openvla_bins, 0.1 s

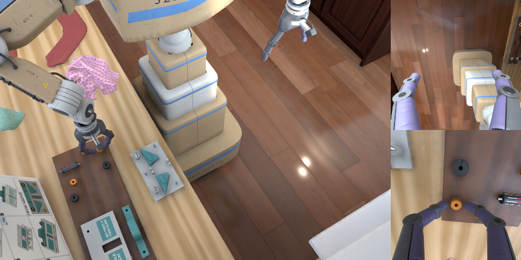R -314 57 1161, 1 50 87, -86 44 -25, 30, tips 0 -24 146, 0 23 147. L 272 -252 1077, 1 50 87, -87 43 -24, 126, tips 0 75 146, 0 -74 147. Base. Camera 1778, -1 -50 -86

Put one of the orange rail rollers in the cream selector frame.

128 128 129 128 128 128 61 128 128 128 128 128 128 128 128 128 128 128 128 255 128 128 128 128 128 128 128 128 128
